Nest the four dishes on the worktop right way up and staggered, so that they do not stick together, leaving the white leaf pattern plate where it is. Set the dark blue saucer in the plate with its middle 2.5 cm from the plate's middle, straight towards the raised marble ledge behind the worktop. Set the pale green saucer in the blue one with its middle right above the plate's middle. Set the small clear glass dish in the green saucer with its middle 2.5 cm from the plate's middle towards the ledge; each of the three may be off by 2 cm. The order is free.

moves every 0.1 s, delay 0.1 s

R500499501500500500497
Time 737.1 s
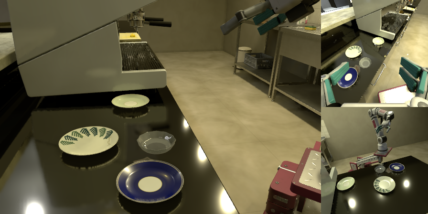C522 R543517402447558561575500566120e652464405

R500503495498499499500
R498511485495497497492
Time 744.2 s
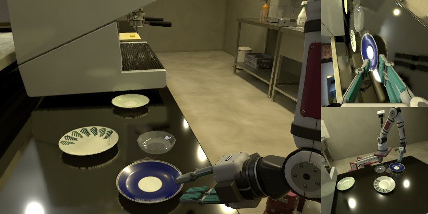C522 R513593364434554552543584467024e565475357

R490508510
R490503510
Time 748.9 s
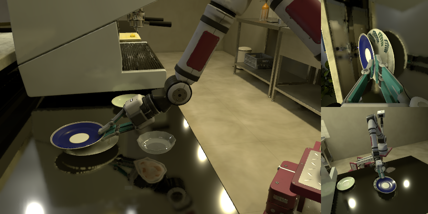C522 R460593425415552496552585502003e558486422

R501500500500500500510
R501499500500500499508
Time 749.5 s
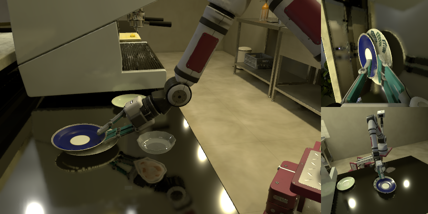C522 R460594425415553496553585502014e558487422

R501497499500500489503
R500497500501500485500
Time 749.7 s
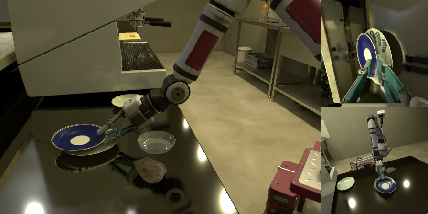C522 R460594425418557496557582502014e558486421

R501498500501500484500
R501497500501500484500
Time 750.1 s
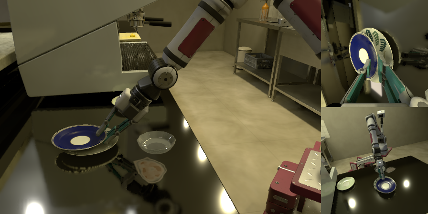C522 R460594425434575497575566503020e561484423

R500498500501500484500
R500498499501500485500
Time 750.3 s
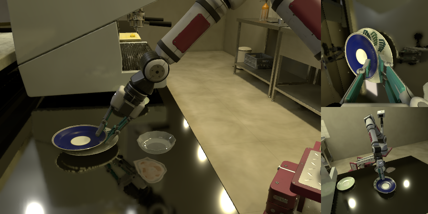C522 R459593425446584498584554504020e562488429

R501499499501500487500
R501499499500500492500
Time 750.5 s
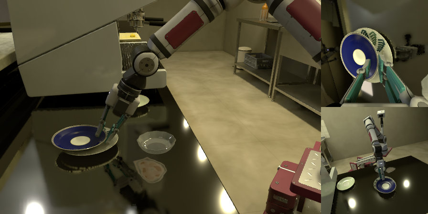C522 R459594425455589498589545504020e560490430

hold
hold
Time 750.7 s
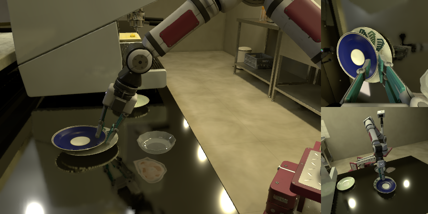C522 R459594425458591498591542504020e559491430

hold
R506488500500500502503
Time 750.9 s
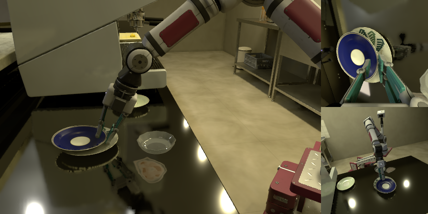C522 R459594425458591498591542504020e559491430

R512477502500500503506
R518466507501500505500
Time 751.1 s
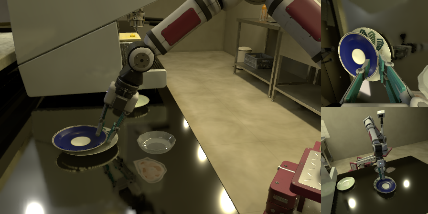C522 R461589425456590498589545504026e563487430

R521464515501502508500
R522473530501505510500
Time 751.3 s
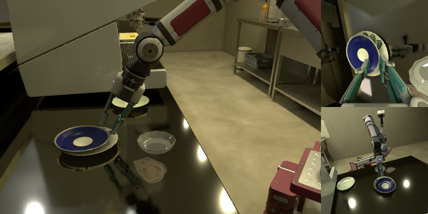C522 R466582428451587500587549503026e570481429

R523486545501508511500
R523494551501510511500
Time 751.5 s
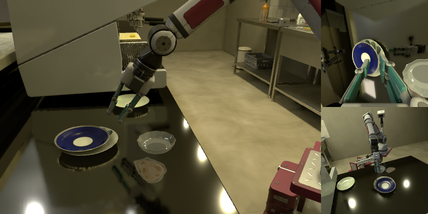C522 R471579437444583504583556499026e577478430

R523496552502510511500
R523497552502510511500
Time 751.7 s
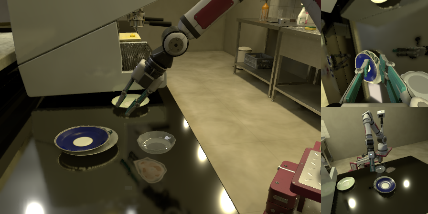C522 R476578448438578509577563493026e581476430

R523499552502510511500
R523499551502510511500
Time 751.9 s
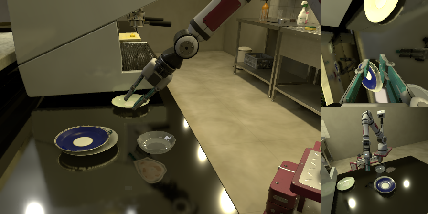C522 R479578456434573514573568490026e583475431

R523500552502510511500
R523501552502510511500
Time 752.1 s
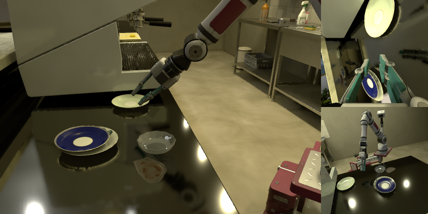C522 R484578467429568520566574486026e585475431

R523503552502510511500
R522506549502510510500e503511518
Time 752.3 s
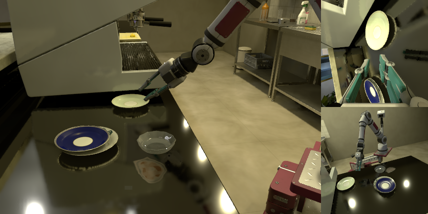C522 R491579481425560528557580481026e587477435

R519511543502509509500
R513516527502506506500
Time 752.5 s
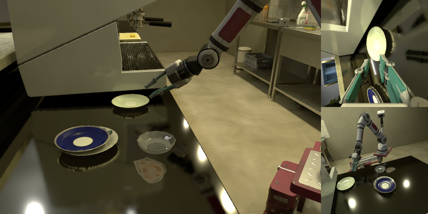C522 R495582491423554534550584479026e587480440

R505519510
R501512502
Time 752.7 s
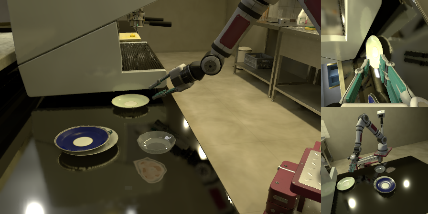C522 R496586493423552536548585479026e585483442

hold
hold
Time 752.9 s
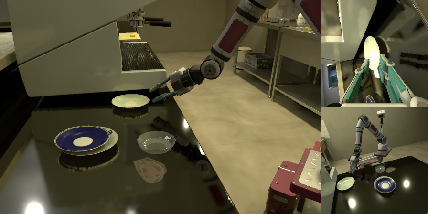C522 R496588494423552536548585479026e585483443

hold
R495508500499500500500
R489516501499500500497
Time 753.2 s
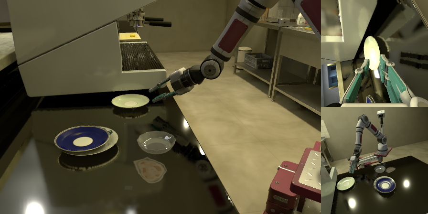C522 R496588494423552536548585479026e584484444

R485518503
R484514504
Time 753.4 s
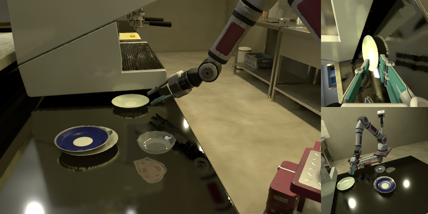C522 R493593494423553535548585478023e580488445

R485508506
R486502505e494509505
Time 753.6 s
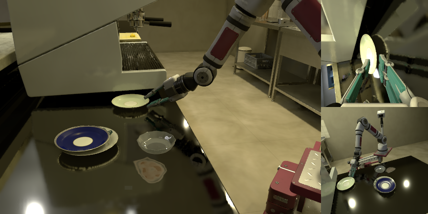C522 R490595495423553535548585478023e578490446

R493499504
hold
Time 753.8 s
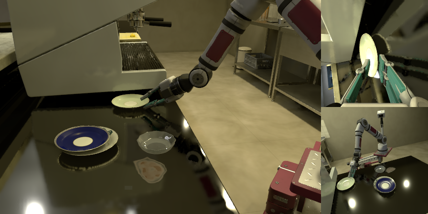C522 R487596496423553535548585478023e577492447

R501498500499500500500
R501498500499500500477
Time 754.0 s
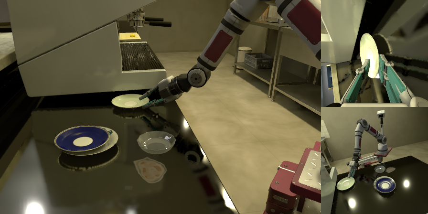C522 R486596497423553535548585478023e577492448

R501498500
hold
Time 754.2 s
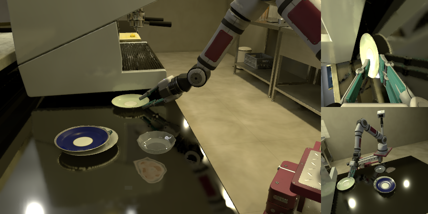C522 R486596497423553535548585477023e577492448

hold
hold
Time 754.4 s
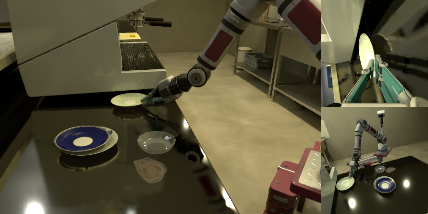C522 R486596497423553535548585477002e577492448

hold
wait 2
R501487500
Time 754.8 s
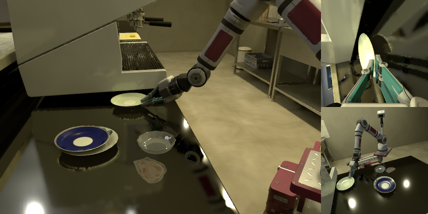C522 R486596497423553535548585477002e577492448

R501476499
R500467492501499500500
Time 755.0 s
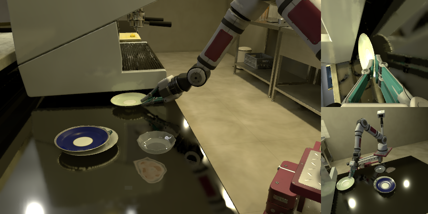C522 R486593497423553535548585477002e579490446

R497464484501497500500
R493472470500494501500
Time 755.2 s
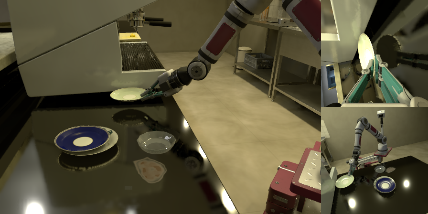C522 R485587494423554534549584478002e581485442

R490483458500492501500
R488491452500491501500e498491487
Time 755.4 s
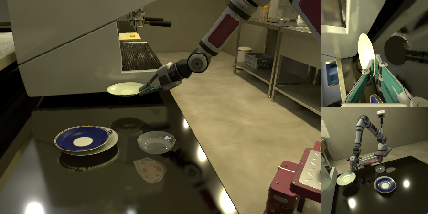C522 R484582487421554530550584480002e582482439

R488494451500490500500e498493489
R489497451500490500500e496495489
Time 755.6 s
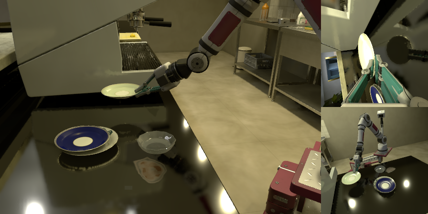C522 R480580476419554525551584484002e581480436

R488497451500490501500e493496489
R488498451500491501500e492497489
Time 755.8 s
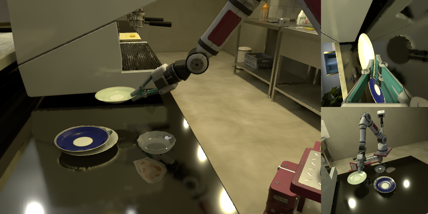C522 R478580468418554520552584487002e580479435

R489500450500490500500
R488502450500490500500
